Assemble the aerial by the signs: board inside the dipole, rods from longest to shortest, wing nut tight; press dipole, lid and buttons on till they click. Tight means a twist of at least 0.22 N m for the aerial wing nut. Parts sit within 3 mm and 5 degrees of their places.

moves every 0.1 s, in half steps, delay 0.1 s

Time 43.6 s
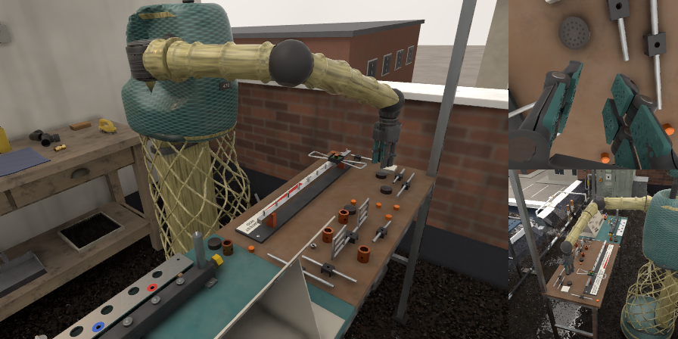C526 R616634521500600500539501408035e522533460

R541514476500464500500
R541512476500464500500
R542514478499464499500
R543516479499464499500
R543518476500474497500
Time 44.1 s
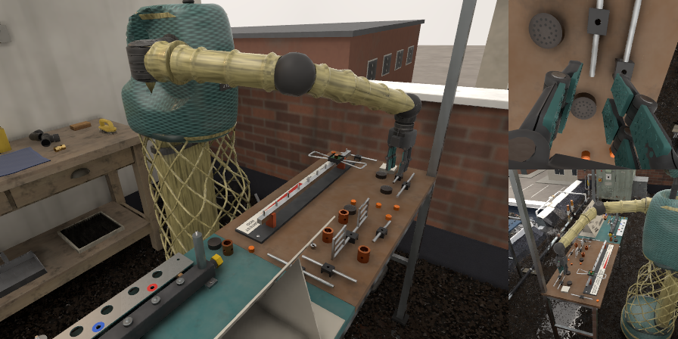C526 R628638514499600500568501427035e525541466

R539520477500484497500e512532530
R522512485499492499500
R507504496
hold
hold
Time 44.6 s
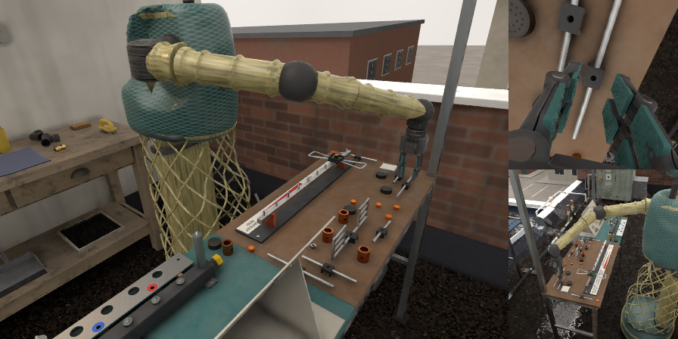C526 R636642510500600500578500438035e527547473

R501524501
R503546503
R501546504
R500530500
R499516501
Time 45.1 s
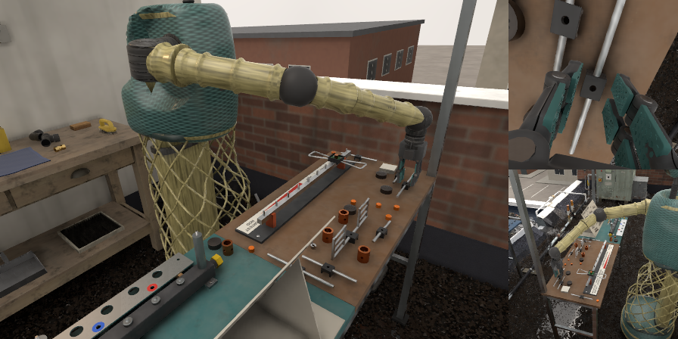C526 R636649510500600500578500437035e528551476

hold
hold
R500500500500500500479
hold
hold
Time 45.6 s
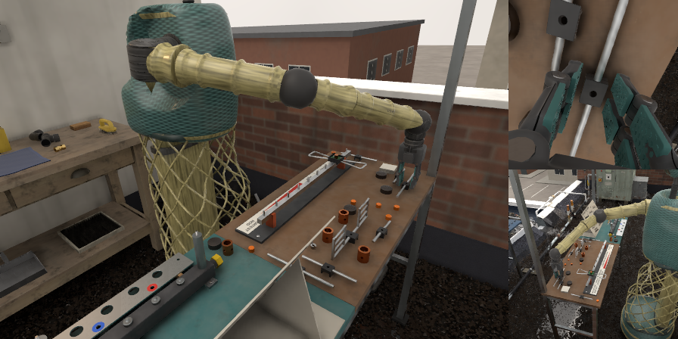C526 R636651510500600500578500437032e528552476

hold
R500494500
R500470500e498488489
R496446501500502500500e497470479
R477436505500510500500e486450458
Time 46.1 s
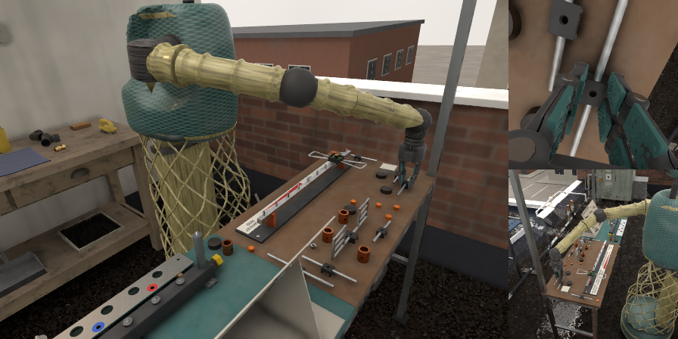C526 R636649510500600500578500437023e528551475

R459436508500520500500e478444444
R452452510501530501500
R450472511501536501500
R450484511501536501500
R449486512501536501500e477476461
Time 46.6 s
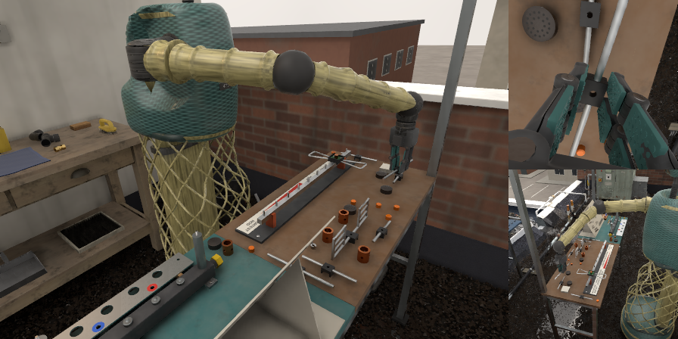C526 R626635512501600500563499422023e523538463

R447488511501538501500
R446490509501538501500
R447490511501538501500e481476471
R449490512501538501500e478478471
R447492514501538501500e481480474
